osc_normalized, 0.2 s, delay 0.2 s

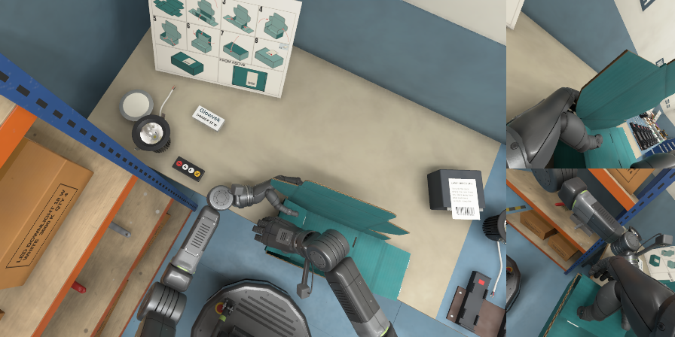R 408 152 824, 0 0 -100, -14 99 0, 67, tips 14 6 125, 21 87 125, 4 89 125, -12 90 122, -28 92 108. L 535 138 840, -3 -99 -13, -99 2 14, 55, tips 14 -13 124, 21 -82 126, 4 -82 125, -12 -82 122, -28 -85 109. Base. Camera 367 205 1762, 20 10 -97, 48 -88 1

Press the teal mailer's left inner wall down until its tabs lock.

[0.004, -0.021, -0.017, 0.000, 0.000, 0.000, -0.01, -0.010, -0.126, 0.019, 0.000, 0.055, 0.006, 0.000, 0.010, 0.008, 0.000, -0.018, 0.000, 0.000, 0.000, -0.001, 0.000, 0.000, 0.000, 0.000, 0.000, 0.000, -0.16, 0.000, 0.000, 0.000, 0.000, 0.000, 0.000, 0.000, 0.000, 0.000, 0.000, 0.000, 0.000, 0.000, 0.000, 0.000, 0.000, 0.000, 0.000]
